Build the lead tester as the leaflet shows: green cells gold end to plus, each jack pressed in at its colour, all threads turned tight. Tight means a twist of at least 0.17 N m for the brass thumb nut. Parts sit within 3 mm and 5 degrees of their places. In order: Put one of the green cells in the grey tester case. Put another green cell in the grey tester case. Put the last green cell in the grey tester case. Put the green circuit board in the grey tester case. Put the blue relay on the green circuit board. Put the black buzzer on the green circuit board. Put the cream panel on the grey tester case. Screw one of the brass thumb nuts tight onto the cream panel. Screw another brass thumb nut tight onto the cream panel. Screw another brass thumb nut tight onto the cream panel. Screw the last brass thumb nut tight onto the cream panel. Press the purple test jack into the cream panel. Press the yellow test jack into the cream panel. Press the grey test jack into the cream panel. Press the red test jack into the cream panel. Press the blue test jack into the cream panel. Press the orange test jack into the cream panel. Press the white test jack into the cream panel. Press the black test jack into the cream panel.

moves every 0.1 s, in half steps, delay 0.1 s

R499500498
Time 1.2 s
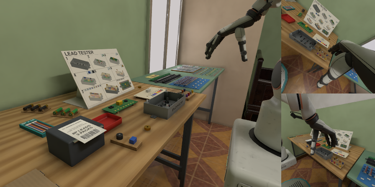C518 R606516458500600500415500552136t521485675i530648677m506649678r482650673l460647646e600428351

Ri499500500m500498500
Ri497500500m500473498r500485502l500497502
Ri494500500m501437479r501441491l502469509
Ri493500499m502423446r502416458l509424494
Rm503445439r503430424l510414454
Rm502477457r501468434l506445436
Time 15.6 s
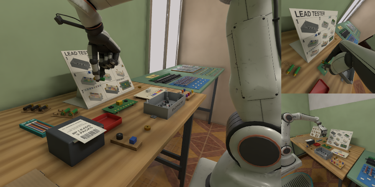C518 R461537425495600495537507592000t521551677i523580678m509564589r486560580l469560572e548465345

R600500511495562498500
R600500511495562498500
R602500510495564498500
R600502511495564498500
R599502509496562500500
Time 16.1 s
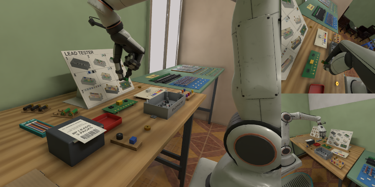C518 R490537429489599496586512550000t521551677i523580678m509564589r486560580l469560572e553465345

R599500509496562500500
R599502509496564500500
R596512509498564501500
R591528507498564501500
R571552504497562502500
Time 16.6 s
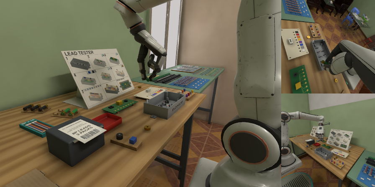C518 R513539432485599502599515500000t521551677i523580678m509564589r486560580l469560572e557464346

R550570504498560501500
R530574501498554501500
R515564498500544500500
R505550497500530500500
R501536497501520502500t503516495i502487496r499501499
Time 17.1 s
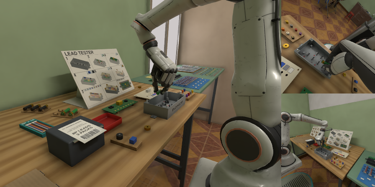C518 R523557433485599509586517452000t521551677i523580678m509564589r486560580l469560572e555466353

R502518499
R502502499
hold
hold
hold
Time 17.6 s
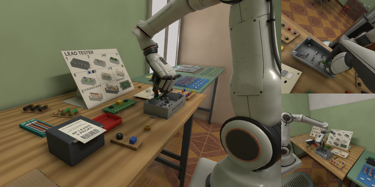C518 R523560433485598510583518447000t522551676i523581678m509564589r485561579l469560572e555466353

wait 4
R499500498
hold
hold
hold
R500514500497504502500
R500530500495508503500
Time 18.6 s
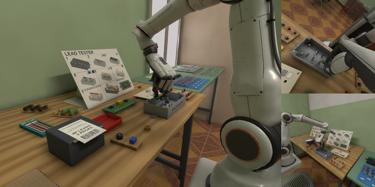C518 R523562432485598509582518446000t522551676i523581678m509564589r485561579l469560572e555466354

R501540502497506502500
R499538498498504501500
R499530498
R502518499t502512497i502490497
R502508499t501504499i501497499
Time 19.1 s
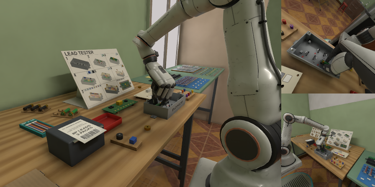C518 R523571433485598508580517443000t522551676i523581678m509564589r485561579l469560572e553467358

Rt500499500i500501500
R502500499t500499500
Rt500498500i499501500
Rt500498500i499502500
Rt500497500i499503500
Rt501497500
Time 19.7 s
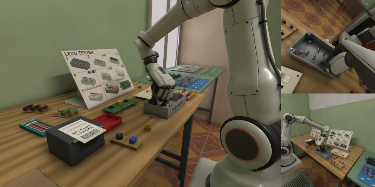C518 R523571433484598508580517443004t521549677i522584678m509564589r485561579l469560572e553467358

hold
Rt501497500
Rr501500500l499500500
hold
Rt500496501
R500498500
Rr499500500l501500500
R500494500
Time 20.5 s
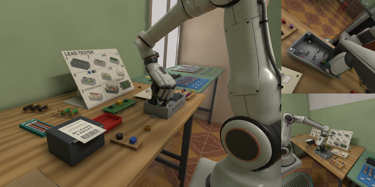C518 R523571432484598508580518443006t522547676i522585679m509564589r486561579l467560572e553467357

R502490499t500500501i501496500m500497517r500496514l503496512
R502486499t500505500i501494500
R500484500t500506500i501493500
R500486500t500506500i501493500l500500503
R500492500t500505500i501493500
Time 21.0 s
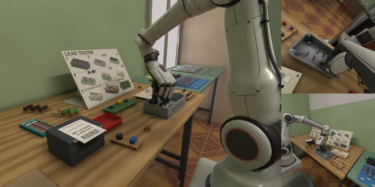C518 R523568433484598508580517443000t522551677i523579679m509561606r486557593l470556584e554467357

Rt499505500
Rt499506499
Rt500506500
R502500499t500504498i500495498m500500499l500500499
Rt500504498m500500496r500501496l501500496
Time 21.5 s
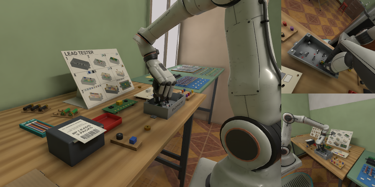C518 R523567433484598508580517443000t521557677i524575679m509561606r486557593l470556585e554467357

Rt500503499
R500500500t501504499m500500495r500500496l501501497
R499508498m500500496r500501497l500501498
R501514497m500500496r500501497l500501498
R501514497i501496499m500501497
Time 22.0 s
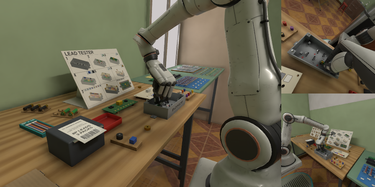C518 R523569432485598508580517443000t521556677i523574678m509562599r486558588l470557579e553467357

R500516500t500507498i501491498m500501499
R498518501t501507498
R497520499
R497520499
R497522499
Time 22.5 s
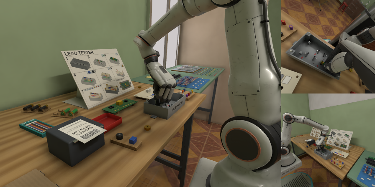C518 R524570432484598509580518443000t521557677i524572678m509563598r486558587l470557579e553467357

R497522499
hold
hold
R497504502t501507498m500499501r499500501
R496484500498498501500t501505498i501494498r500500501l500500501
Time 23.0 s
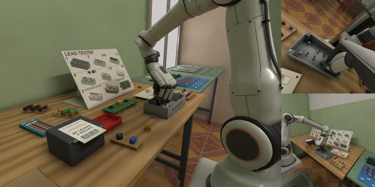C518 R524570432484598508580518443000t521557677i524572678m509562598r486558587l470557579e554467357

R496454500498488501500t500501500i500498500m500501500r500500501l500500501
R497426499497474499500t500496500i499505500m500500502r500500501l500499501
R491420500496458497500t500492500i499511500m500500504r500500503l500500502
R478430501496446497500t501491500i498517501m500499505l500500502
R461442499495438496500t500494500m500500504r500500503l500500502
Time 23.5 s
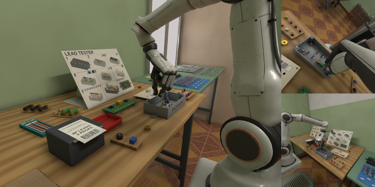C518 R521553432483599501594516469001t521549677i523581679m509562602r486558590l469557581e555465352

R445458496495438496500i499505499m500500503r500500503l500500502
R434476496497438495500i500499499
R428488494498440497500r500499502l501499502
R424496494498438497500
R425498493498438497500
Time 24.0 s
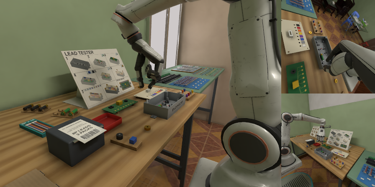C518 R503547430491599489596511526006t521547677i522586678m509562605r486557594l470556584e551466350

R423498492500438496500
R423498492501440497500
R425500493501440497500
R424500492501438497500
R424498492502438499500
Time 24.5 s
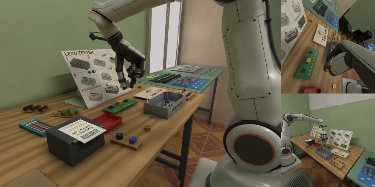C518 R483547428505599486565508575006t521547677i522586678m509562605r486557594l470556584e546467349

R426498491503438498500
R426498491503438498500
R425498489504440500500
R426498491504440500500
R426498491504438500500
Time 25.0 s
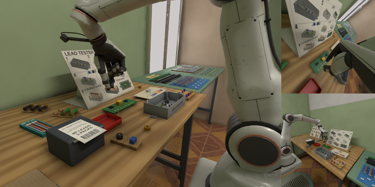C518 R462547426516598494513504599006t521547677i522586678m509562605r486557594l470556584e543467347

R427498488504438500500
R429498487505440502500
R430498489506440503500
R430498489506438503500
R430498489504438503500
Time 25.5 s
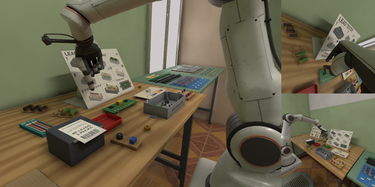C518 R442547423519598509455501589006t521547677i522586678m509562605r486557594l470556584e542467346

R431498490505440504500
R432504492506440506500
R435510490506438506500
R443526493503438505500
R456540495503442505500
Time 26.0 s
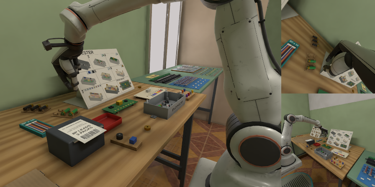C518 R421551421509597522410498544006t521547677i522586678m509562605r486557594l470556584e539468348

R473546497504450507500
R488544500502458508500
R497534502501470506500
R502522503501480506500
R503512501
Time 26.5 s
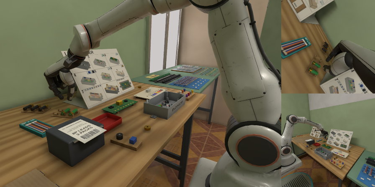C518 R418561420499596526401495515006t521547677i522586678m509562605r486557594l470556584e538470352

R504502503497498504500
hold
hold
R502500499500500500500
hold
R502498499
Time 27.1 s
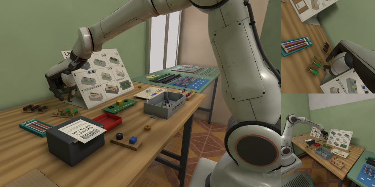C518 R418561421497597525401493514006t521547677i522586678m509562605r486557594l470556584e538470352

hold
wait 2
R501516490
R501536481499500498500
R503548480
R502546487
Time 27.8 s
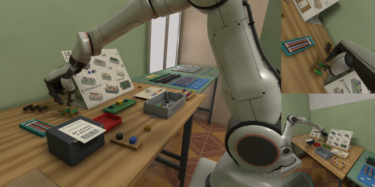C518 R418568418498597525401494514006t521547677i522586678m509562605r486557594l470556584e537470352

R503538494
R502524499
R502510499
R502508499498500501500t501500500
Rt501504500i500496500
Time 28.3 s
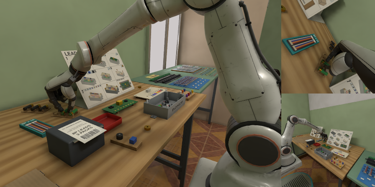C518 R418573417498597525401494514005t520547676i522586678m509562605r486557594l470556584e535471352

hold
Rt501505500i500495500
Rt502506500i501495500
Ri500498500
Rt501503499i500498499
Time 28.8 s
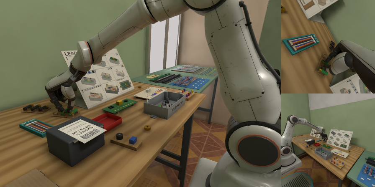C518 R418573417498597525401494514001t520548678i523581679m509562605r486557594l470556584e535471352

Rt502507498i501495498m500500498r500500498l500500499
Rt502511497i501491497m500499495r500500496l501500496
Rt502512496r500500496
Ri501491497m500500495r500500496l501501496
Rt502512497m500500495r500500496l501501496
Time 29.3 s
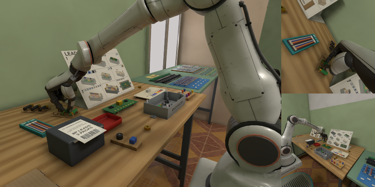C518 R418573417498597525401495514000t520549676i523580678m509561600r486557589l470556580e535471353

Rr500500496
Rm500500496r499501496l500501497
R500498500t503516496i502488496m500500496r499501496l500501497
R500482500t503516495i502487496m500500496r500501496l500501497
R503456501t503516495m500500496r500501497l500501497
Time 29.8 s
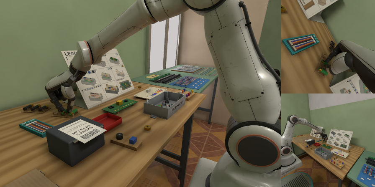C518 R418572417498597524401495514000t520550677i523580678m510562593r486557583l470558575e536471352

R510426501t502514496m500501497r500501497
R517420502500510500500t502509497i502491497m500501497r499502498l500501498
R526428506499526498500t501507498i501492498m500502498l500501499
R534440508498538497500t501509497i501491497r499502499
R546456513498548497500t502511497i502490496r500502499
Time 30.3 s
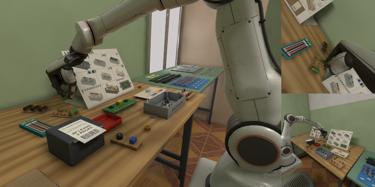C518 R423554418502597524405495530000t520550677i523580678m510564589r486559580l469559572e543467348

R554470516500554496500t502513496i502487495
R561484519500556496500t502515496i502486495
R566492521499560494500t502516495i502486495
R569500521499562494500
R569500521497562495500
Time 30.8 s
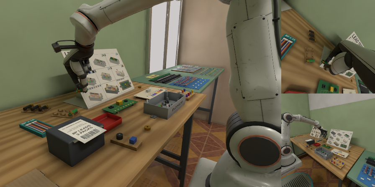C518 R440549423516597516434498575000t520551676i523580678m510564589r486561579l469559572e547466344

R572500522497560495500
R572500522497560495500
R573500524497562495500
R571500525497562495500
R570500523495560496500
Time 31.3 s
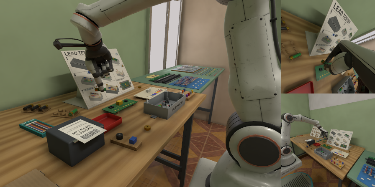C518 R460549428522598501486502599000t520551676i523580678m510564589r486561579l469559572e545466346

R572500522495560496500
R574500523495562496500
R574502523495562496500
R574502523496560497500
R573500521495560498500
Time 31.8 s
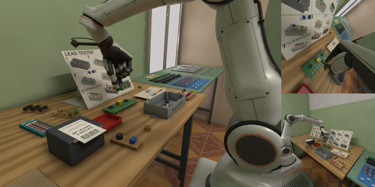C518 R479549434518597485542506591000t520551676i523580678m510564589r486561579l469559572e542468351

R578500521495562498500
R576500522496560500500
R576500522496560500500
R577500519496560500500
R577502519497560499500
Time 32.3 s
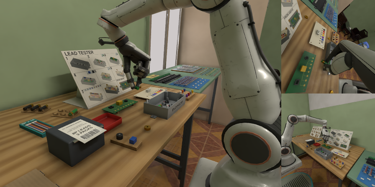C518 R498549439503597475584511553000t520551676i523580678m510564589r486561579l469559572e543470359

R579502518497562499500
R579502518497562502500
R576500517497560504500
R578500516498562501500
R577502515498562501500
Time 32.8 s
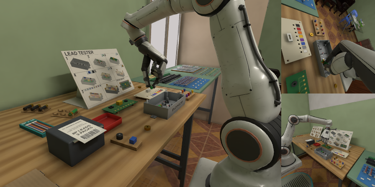C518 R518550444485596477599514498000t520551676i523580678m510564589r486561579l469559572e548471366

R575506516499560503500
R571514513499556503500
R558524509499550503500
R542532506500542500500
R525534504500530500500
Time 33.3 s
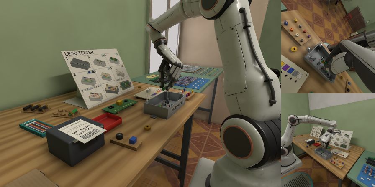C518 R534555448473596488585517450000t520551676i523580678m510564589r486561579l469559572e554472371

R512530500500520500500
R505520497500510500500
hold
Rt502513496i502487496
Rt502509498i501491498
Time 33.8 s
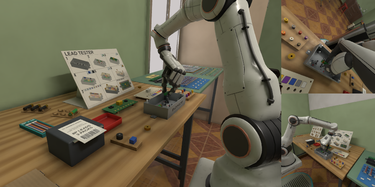C518 R535559449472595490580517442000t520551676i523580678m510564589r486561579l469559572e555472373

Rt502506498i501493498
hold
Rm499500501r499500500
Rt501508498i501494498l501500501
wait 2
R498514501
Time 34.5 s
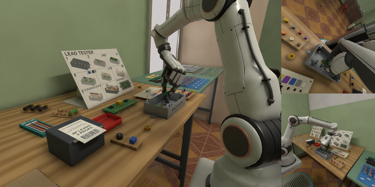C518 R535559449472595490580517442001t521550677i523580678m509564590r485561580l469559573e555472372

R497532502498498501500
R497542502497498502500
R497540502i501492497
R500530500t501509498i501491497
R499518498t501508498i501493498
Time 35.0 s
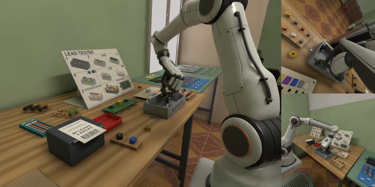C518 R534569449471595488580517443001t521550677i523580678m509564590r485561580l469559573e554475376

R501506497t500503499i500498499l500499500
Rt500499500i500501500l500500501
R502498499t500498500i500501500l500501500
Rt500498500i500502500l501501500
Rt501498500i500503500l501500500
